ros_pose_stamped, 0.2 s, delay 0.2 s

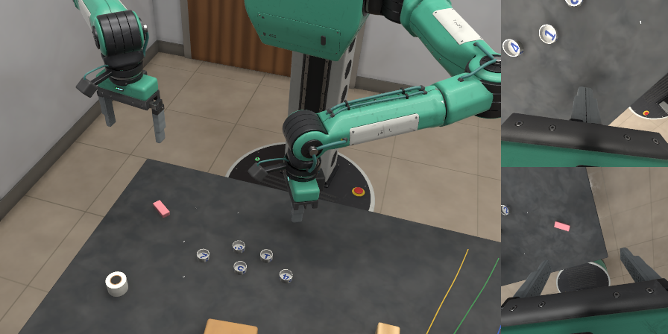R 693 -136 987, 0 0 -100, 0 -100 0, 110. L 643 208 845, 1 0 -100, -83 -56 0, 0. Camera 1351 430 1630, -68 -32 -67, -43 90 1
right_pose: {position: {x: 0.6927, y: -0.1364, z: 0.9871}, orientation: {x: 1.000, y: 0.000, z: -0.001, w: 0.001}}
right_gripper: {position: 0.1100}
left_pose: {position: {x: 0.6435, y: 0.2075, z: 0.8450}, orientation: {x: -0.883, y: 0.470, z: -0.003, w: 0.001}}
left_gripper: {position: 0.0000}

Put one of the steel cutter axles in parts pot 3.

right_pose: {position: {x: 0.6926, y: -0.1364, z: 0.9871}, orientation: {x: 1.000, y: 0.000, z: -0.001, w: 0.000}}
left_pose: {position: {x: 0.6819, y: 0.1765, z: 0.8454}, orientation: {x: -0.836, y: 0.549, z: -0.003, w: 0.001}}
